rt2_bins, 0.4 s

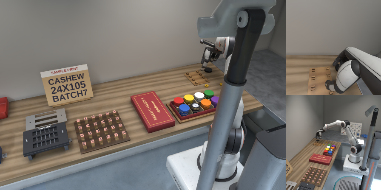R 734 -337 95, 13 21 -97, 85 -53 0, 43, tips 21 22 176, 21 111 178, 8 62 106, -14 57 93, -31 55 84. Camera -435 537 914, 74 -29 -61, -35 -93 1

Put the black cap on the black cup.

0 150 90 121 104 143 162 174 128 128 128 128 128 128 128 128 128 128 128 128 128 128 128
